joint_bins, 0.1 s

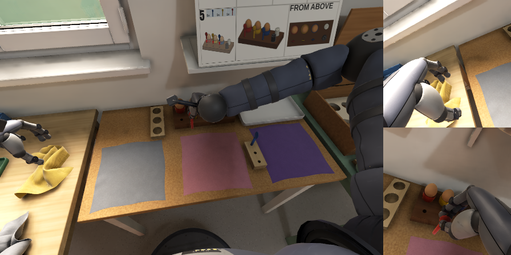R joints 100 33 -121 117 -146 66 -56, 552 -88 137, 19 20 -96, 96 -23 15, 2, tips 15 37 124, 24 54 125, 6 54 125, -11 42 56, -22 42 51. L joints 79 95 -80 133 65 -58 59, 430 350 213, 3 -17 -98, -98 -17 0, 65, tips 15 -7 124, 24 -87 125, 6 -87 125, -10 -40 66, -21 -39 59. Torso joints 665. Base. Head -10 52. Camera 124 -13 610, 61 -11 -79, -17 -98 0

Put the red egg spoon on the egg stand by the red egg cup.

128 125 128 120 129 118 120 0 128 128 128 128 128 128 128 128 128 128 128 128 128 128 128 128 128 128 128 128 128 128 174 128 128 128 128 128 128 128 128 128 128 128 128 128 128 128 128 128 128 128 128 128
